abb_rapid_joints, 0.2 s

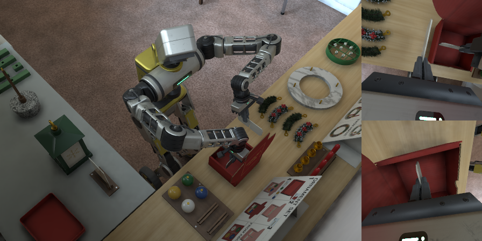R joints 108 12 -119 84 -68 68 -27, 470 -33 920, 0 0 -100, -100 -1 0, 2. L joints 101 43 -90 127 -99 89 -95, 398 126 1007, 34 0 -94, 1 -100 0, 2. Torso joints 394. Base. Camera 795 -673 2299, -39 38 -84, 70 71 -1
T_ROB_R: MoveAbsJ [108.3,11.7,-119.5,84.3,-68.0,67.9,-27.2], vmax, fine, tool0;
T_ROB_R: g_MoveTo 2.3;
T_ROB_L: MoveAbsJ [101.0,42.8,-89.7,126.8,-98.9,89.4,-95.3], vmax, fine, tool0;
T_ROB_L: g_MoveTo 2.3;
Set_torso [394.0];
Set_base [0.0,0.0,0.0];

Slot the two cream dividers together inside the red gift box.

T_ROB_R: MoveAbsJ [104.9,11.1,-121.1,83.7,-70.7,64.8,-26.5], vmax, fine, tool0;
T_ROB_R: g_MoveTo 0.3;
T_ROB_L: g_MoveTo 0.4;
